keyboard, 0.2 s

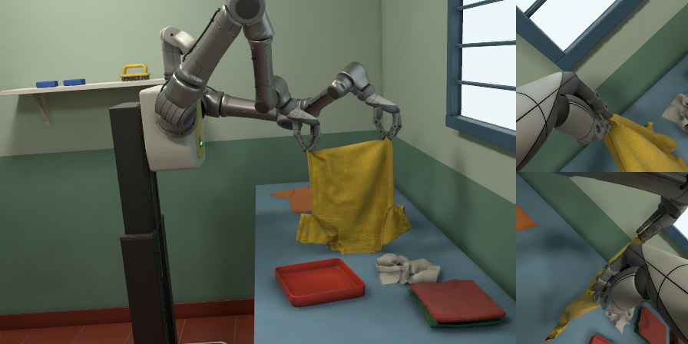R 144 311 1702, -1 100 0, 97 1 23, 0, tips 18 47 132, 26 61 136, 7 59 134, -12 55 131. L 415 287 1692, 0 100 0, -98 0 18, 0, tips 18 -45 133, 25 -60 135, 6 -60 135, -11 -55 131. Base. Camera 1482, -2 22 98, 100 7 0

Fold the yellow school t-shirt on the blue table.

R> r19 L> r20 w1
